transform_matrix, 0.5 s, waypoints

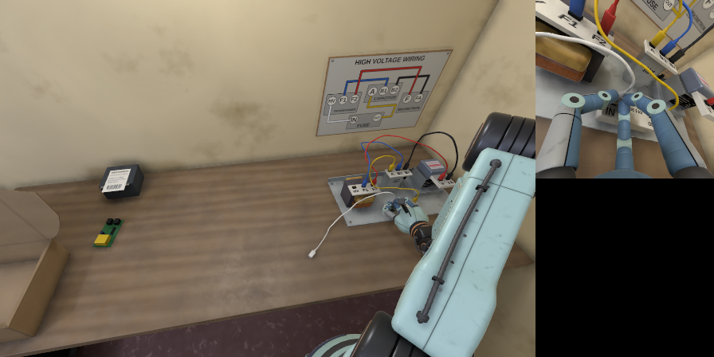R 250 -513 63, 77 -52 -37, -53 -84 10, 3, tips 0 -19 143, 3 3 146, -6 2 147. Base. Head -33 45. Camera 40 165 742, 59 -39 -71, -55 -83 0
matrix: 0.361 -0.528 0.769 0.250 -0.120 -0.844 -0.523 -0.513 0.925 0.097 -0.368 0.063; gripper: 0.003; thumb: 0.000 -0.019 0.143; index: 0.003 0.003 0.146; middle: -0.006 0.002 0.147
base: 0.000 0.000 0.000
head: -0.584 0.789

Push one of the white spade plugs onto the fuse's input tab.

matrix: 0.361 -0.529 0.768 0.250 -0.117 -0.843 -0.525 -0.514 0.925 0.100 -0.366 0.063; gripper: 0.021; thumb: 0.000 -0.041 0.142; index: 0.007 0.004 0.146; middle: -0.007 0.004 0.147
head: -0.582 0.789
